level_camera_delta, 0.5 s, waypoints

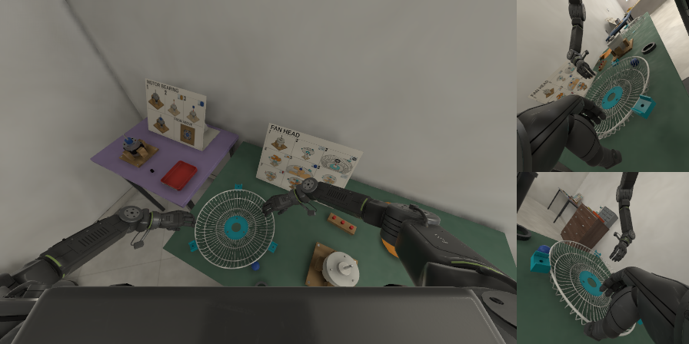R 62 703 284, -30 95 -6, -93 -31 -19, 52, tips 13 7 105, 18 71 105, 3 71 105, -10 73 102, -23 74 92. L -298 705 226, 18 98 10, -96 19 -21, 52, tips 13 -7 105, 18 -71 105, 3 -72 105, -10 -72 102, -24 -74 92. Base. Head 0 54. Camera 788, 0 81 58, 100 0 0

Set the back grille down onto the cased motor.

R500500500500501500499t500500499i500501500m500500500r500500500l500500500 L533499491496503485500t500501500i500499500m500500500r500499500 B501500501 E501500
